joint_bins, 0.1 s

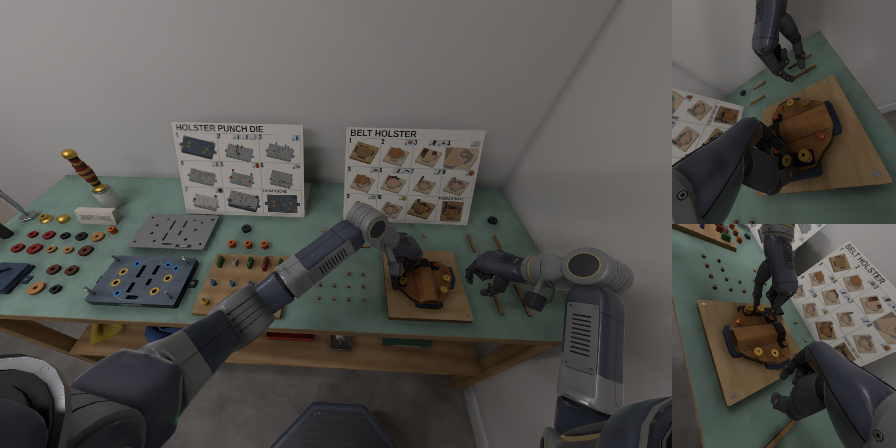R joints 77 29 -52 99 55 -92 -47, 433 -334 71, 0 0 -100, 79 61 0, 12, tips 15 28 124, 15 65 125, 7 43 74, -10 40 66, -22 39 59. L joints -10 45 -43 67 44 -68 -23, 484 -155 49, -1 0 -100, -31 95 1, 7, tips 14 -33 123, 15 -64 124, 7 -45 64, -10 -42 56, -22 -42 51. Torso joints 600. Base. Head 3 48. Camera 112 3 640, 67 4 -74, 5 -100 0

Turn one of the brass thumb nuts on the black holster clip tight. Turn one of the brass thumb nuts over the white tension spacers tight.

128 128 128 128 128 128 128 30 128 128 128 128 128 128 128 128 128 128 128 128 128 128 128 126 124 128 134 110 127 154 19 128 128 128 128 128 128 128 128 128 128 128 128 128 128 128 128 128 128 128 128 128
